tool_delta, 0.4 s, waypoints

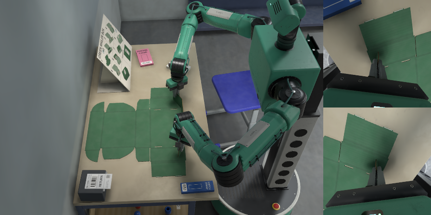R 40 1382 1367, -6 100 0, 84 6 53, 3. L 54 1383 1002, -6 100 -1, -90 -5 44, 3. Base. Camera 1441, -2 74 68, 100 3 0

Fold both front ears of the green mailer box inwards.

R492463500499499433503 L491537500501499568502 B500500500
